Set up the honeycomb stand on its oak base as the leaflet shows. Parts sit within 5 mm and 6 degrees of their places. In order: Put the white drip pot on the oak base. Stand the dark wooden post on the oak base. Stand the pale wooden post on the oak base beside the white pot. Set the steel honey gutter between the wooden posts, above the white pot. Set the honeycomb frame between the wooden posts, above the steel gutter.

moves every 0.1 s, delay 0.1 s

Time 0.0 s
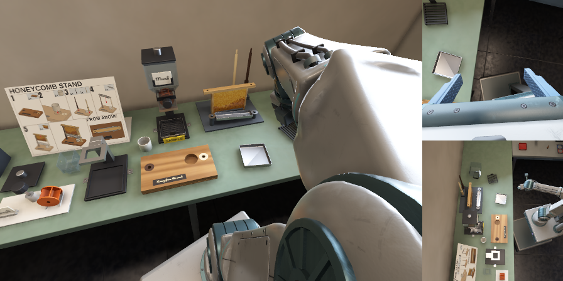C547 R558591338543590506544485411110e521525249 E468547

hold
R500498500
R500492500e500492500
R500484500e500484500
R500477500e500478500
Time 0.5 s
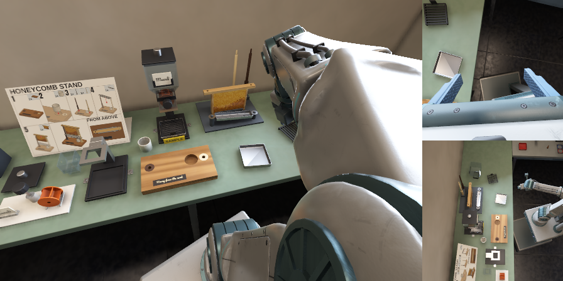C547 R558591338543590506544485411110e521525248 E468547

R500473500e500478499
R500473500e500478499
R500477500e500478500
R500479500e500478500
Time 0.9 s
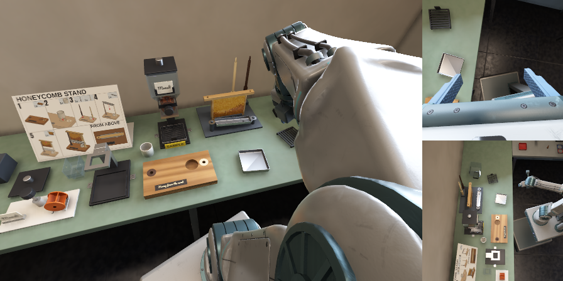C547 R558589338543590506544485411110e521525248 E468547

R500479500e500478500
R500479500e500478500
R500479500e500478500
R500479500e500478500
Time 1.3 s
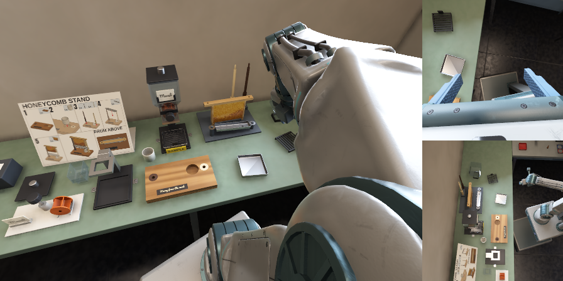C547 R558590338543590506544485411110e521525248 E468547

R500481500e500478501
R500487500e500480501
hold
hold
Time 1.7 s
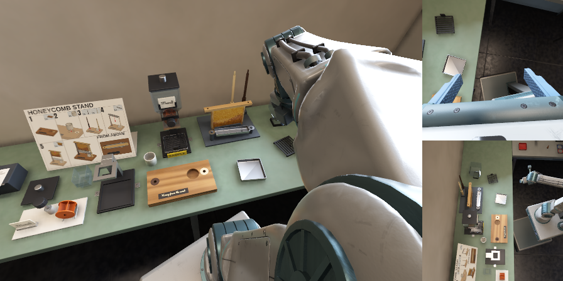C547 R558592338543590506544485411110e521525248 E468547

hold
hold
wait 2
R500500501
R498501503501502501500
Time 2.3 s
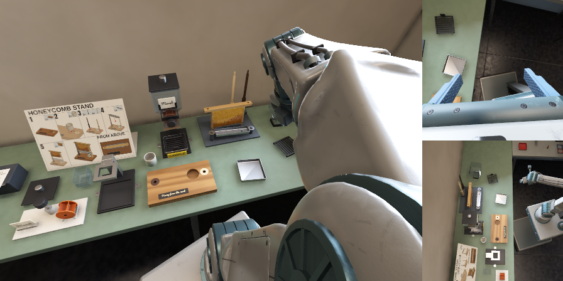C547 R558592338543590506544485411110e521525249 E468547

R495502506503503501500
R492503508504505502500
R489505510505506503500
R487506513507508504500
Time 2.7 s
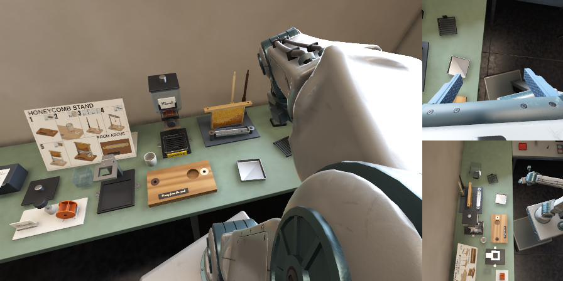C547 R555593342541591508538491408110e521524251 E468547

R484508515508509505500
R482508516508511506500
R479510518509513507500
R476511520510515508500
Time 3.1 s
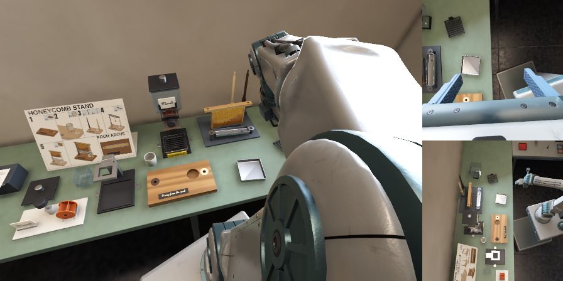C547 R548597348535593513523505403110e520523255 E468547

R473512520511516509500
R471513521511518510500
R469514522510520511500
R466515523510522513500
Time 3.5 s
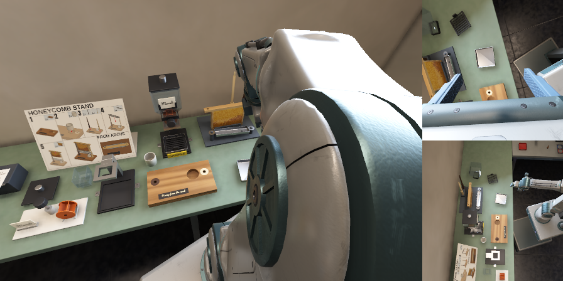C547 R536602357527595519495521402110e518522261 E468547

R463516522510523515500
R461517521510525516500
R460518521509527517500
R458518521508528518500
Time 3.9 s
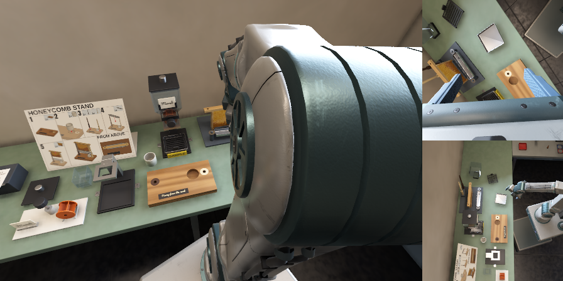C547 R521609366514596525456528415110e516520269 E468547

R457518519507530519500
R456519517506531520500
R456519516504533521500
R455519515503534522500
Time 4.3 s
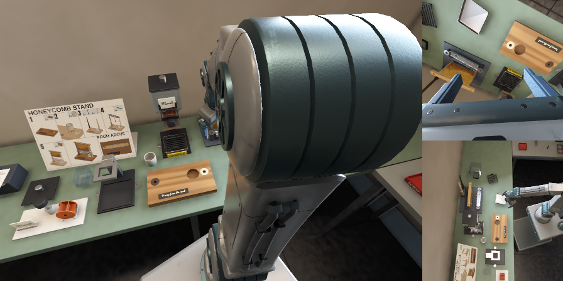C547 R503617373500596530418517446110e514520279 E468547

R455519514501535522500
R456519511499535523500
R457518510498536523500
R459518509497536523500
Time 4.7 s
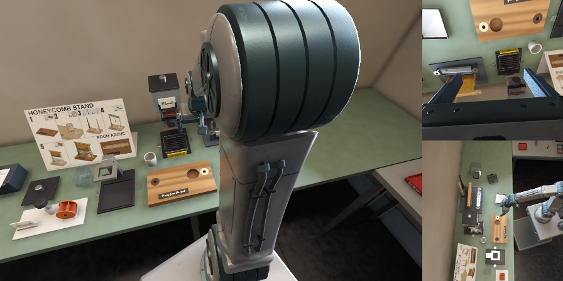C547 R485625378486593533401487494110e512521288 E468547

R459518507495536523500
R461518506494537523500
R463517504493537523500
R466517503492536522500e494505521
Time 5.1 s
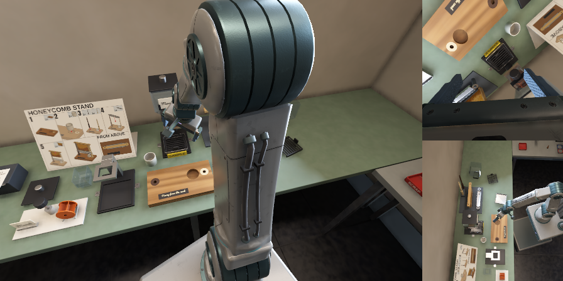C547 R469632381475590536421460546110e508522297 E468547

R468516502491536521500e495506521
R471516502490535521500
R472515500490534521500
R474515498489533519500
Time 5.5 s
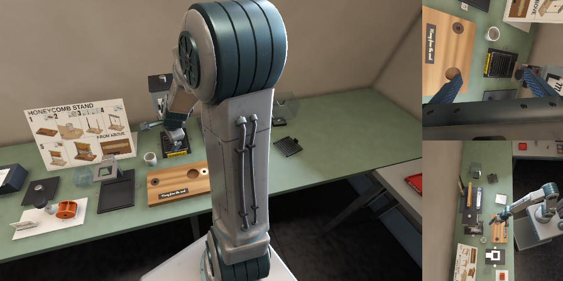C547 R456639382468587538467452581110e505525306 E468547

R477515498489532518500e494506518
R479514498489530517500e497507518
R482513498490529516500e497507517
R484512497490527515500e495507514
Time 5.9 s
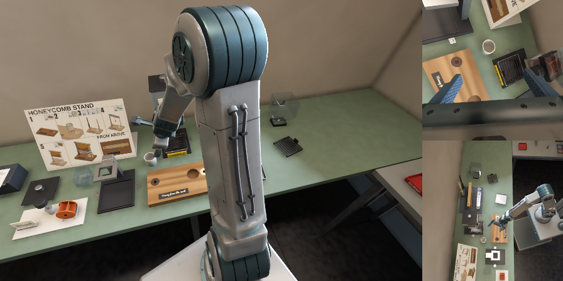C547 R448645381464584540517464592110e503528312 E468547

R485512496491525513500e495506513
R488511497491523512500e495506512
R490510497492522511500e496505512
R491509497493520510500e497505510
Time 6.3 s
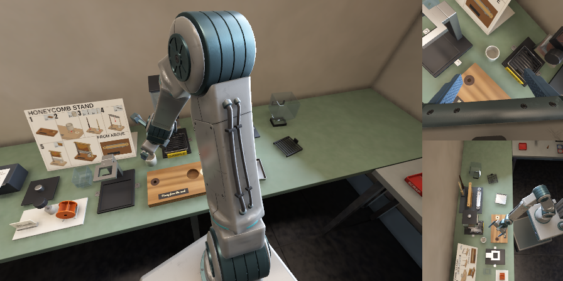C547 R442650379464583542556483581110e501530318 E468547

R493509496493517509500e497505509
R493507497494514508500
R495506498495512506500
R496505498496510505500
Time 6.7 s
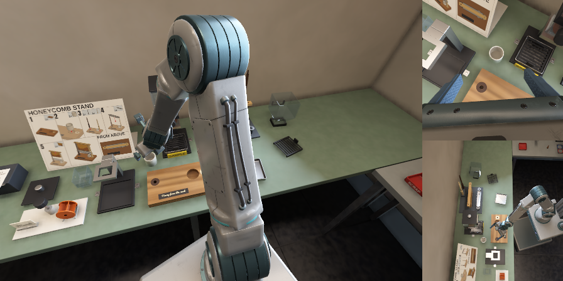C547 R440653378464583542571495570110e499532321 E468547

R497503498497508504500
R499502499498505502500
R499501499499502501500
hold
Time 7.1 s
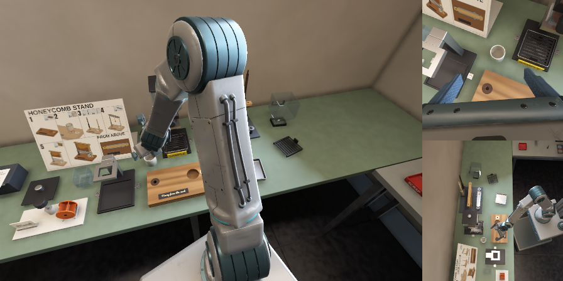C547 R439654378464583543577500564110e499533322 E468547

hold
hold
R500500500
R499502501500500500475
R498507504
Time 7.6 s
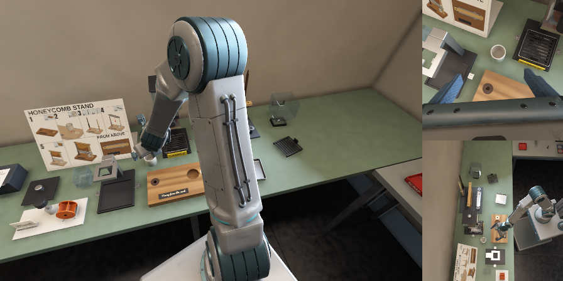C547 R439654378464583543577500564110e499533323 E468547

R496515509
R493526514
R491534519
R489539522
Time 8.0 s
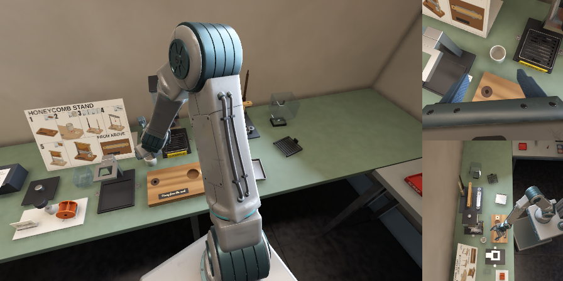C547 R436664383464583543577500564085e498541334 E468547

R489540522
R488541522
R489540522e486537529
R489539521e486536525
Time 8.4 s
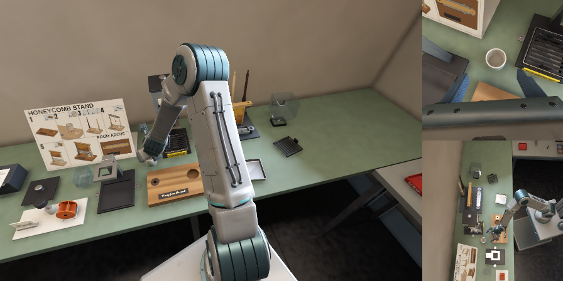C547 R431681392464583542577501564085e493556349 E468547

R489535519e489535522
R491530516e493531519
R492524513501500499500e492525513
R493518510e493519509
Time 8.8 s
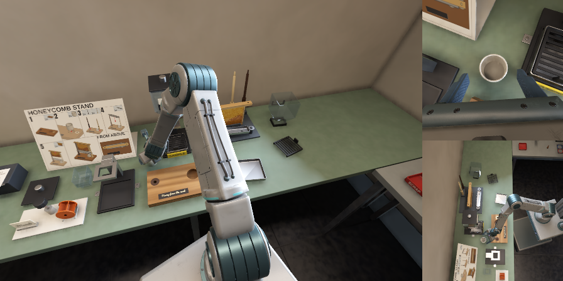C547 R428693399464583542577501564085e489569357 E468547

R494514507500500500500e494514506
R496510505
R497506503
hold
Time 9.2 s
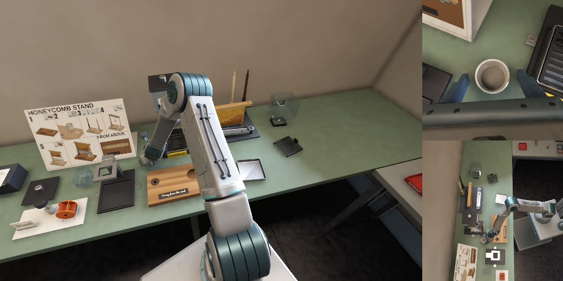C547 R425698402465583543577500564085e487574359 E468547

hold
R500499500500500500460
R500499500500500500460
R500500500500500500460
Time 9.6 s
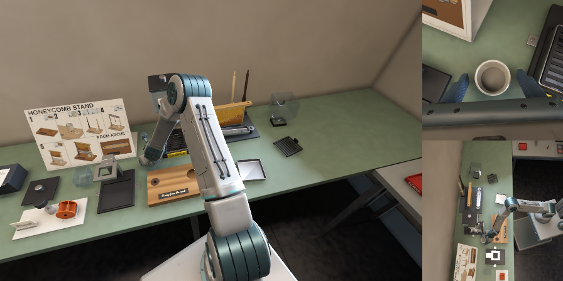C547 R425698402465583543577500564061e487574359 E468547

R500500500500500500490
R500500500500500500490
R500500500500500500490
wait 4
R500496500
R500491500
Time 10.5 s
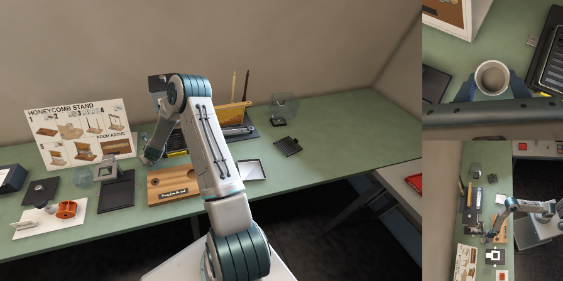C547 R425698402465583543577500564055e487573359 E468547

R501482500
R502475498500499500500
R507469493500497500500
R513467487500494500500
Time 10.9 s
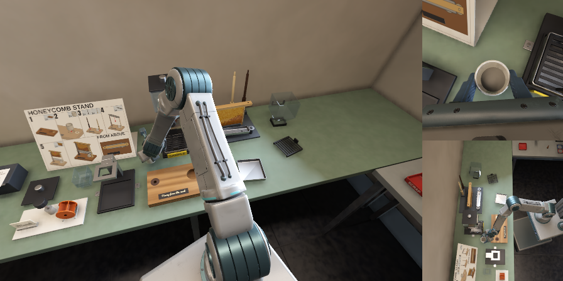C547 R426689401464583542576500565055e489565354 E468547

R523471478500489500500
R531477471500486500500
R539485470500486500500
R545491472499488500500
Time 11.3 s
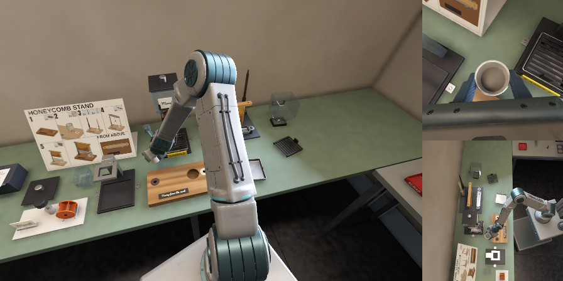C547 R438678390457583536564499577055e506555351 E468547

R549499478499491500500
R553504483499494500500
R555508487500496500500
R555510488500496500500
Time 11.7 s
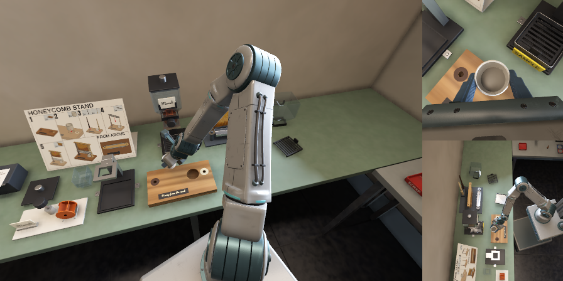C547 R459679382454583531556500583055e530555350 E468547

R551513490500497500500
R544514492499497500500
R531516493
R520517496500499499500
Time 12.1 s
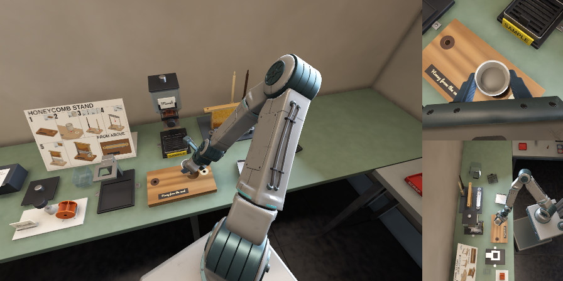C547 R477684379452583529552500585055e549561348 E468547

R509514498
R503510500
R500505500
hold
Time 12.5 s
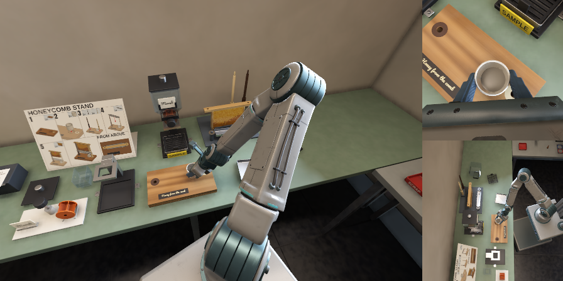C547 R479689378453583529552500585055e551565350 E468547

hold
hold
R500500501500500501500
R499501502
R499502503500500501500
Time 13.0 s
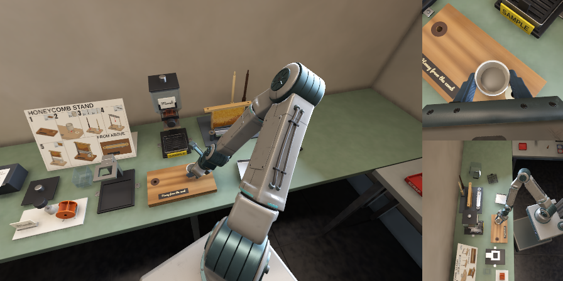C547 R479689379452583529552500585055e552566350 E468547

R498503503
R499504502e500504503
R500506500e499505504
R500506500e499505504
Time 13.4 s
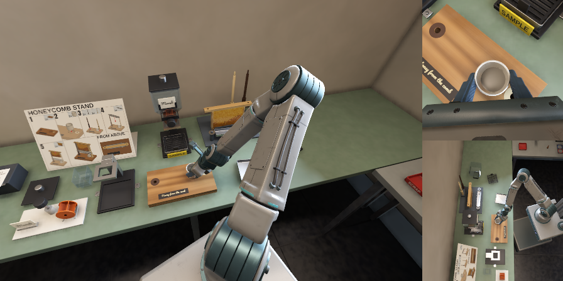C547 R479691380452583529552500585055e552568351 E468547

R500506500e500505504
R500505500e500505503
R500506500e501506503
R500506500e501506503
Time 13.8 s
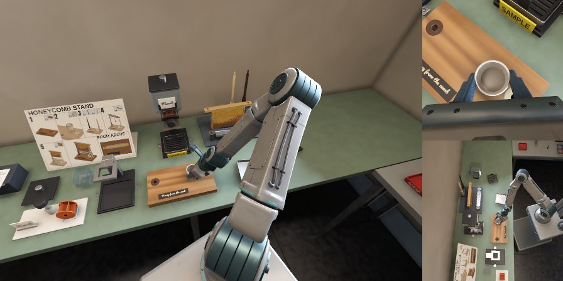C547 R479693380452583529552500585055e552570353 E468547

R500506500e501506503
R500505500e500505503
R500505500e500505503
R500504500e500503502
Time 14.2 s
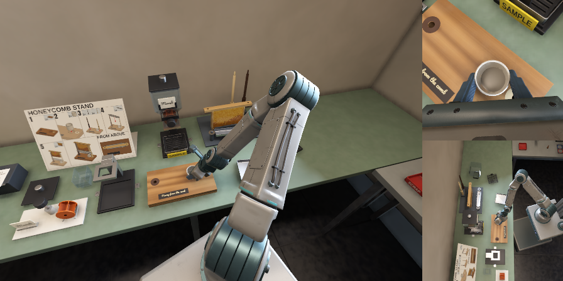C547 R479696380452583529552500585055e552572354 E468547

R500500500
hold
hold
hold
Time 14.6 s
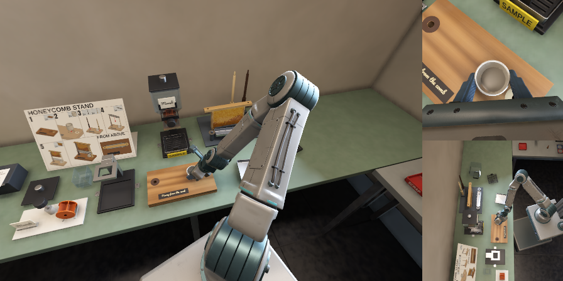C547 R479695380452583529552500585055e552572354 E468547

hold
hold
R500500500500500500523
hold
hold
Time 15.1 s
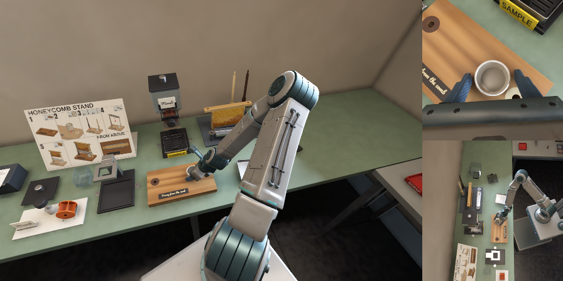C547 R479696380452583529552500585078e552572354 E468547

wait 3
R503496498
R505490496
R506482494
R502476492500499501468
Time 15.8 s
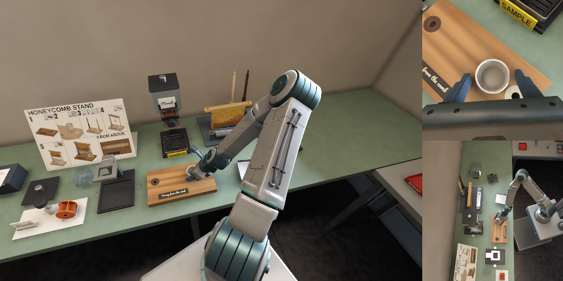C547 R480693379452583529552500585078e553568351 E468547

R490472491500498502500
R477472491501497502500
R462473492501495502500
R451475493501494503500
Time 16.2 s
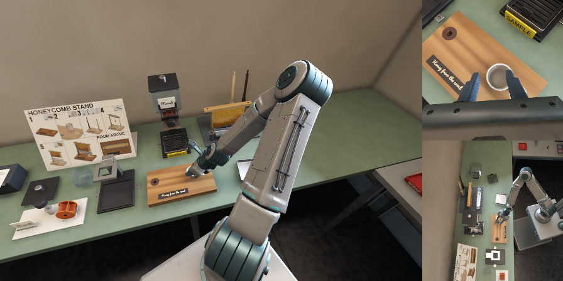C547 R474682375449581529549500587046e549559347 E468547

R446476494502494504500
R446478494502495504500
R450479493502495503500
R455482494501495503500
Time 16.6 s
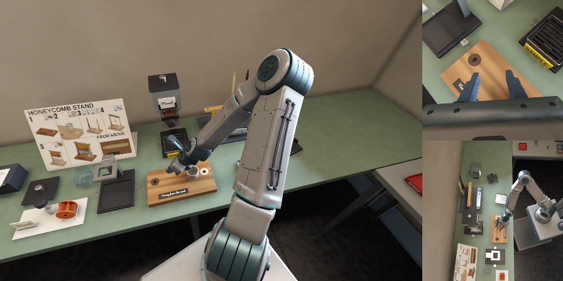C547 R453672372443578526542501591046e535554348 E468547

R467486496
R479491497501498501500
R490495499501499501500
hold
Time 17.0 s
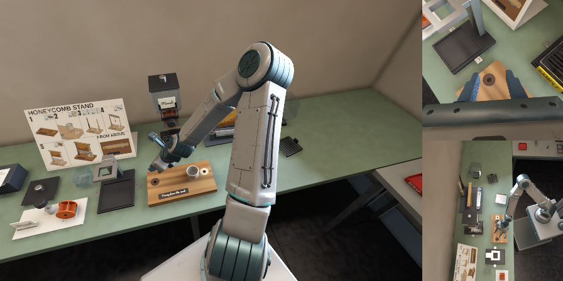C547 R441667371441577524538500592046e529552348 E468547

hold
hold
hold
B499500495
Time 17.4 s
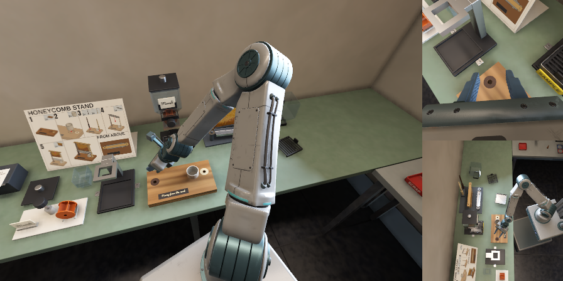C547 R440667371440576524538500592046e529553348 E468547

B497500487
B495500475
R501500500 B494500465
B492500456
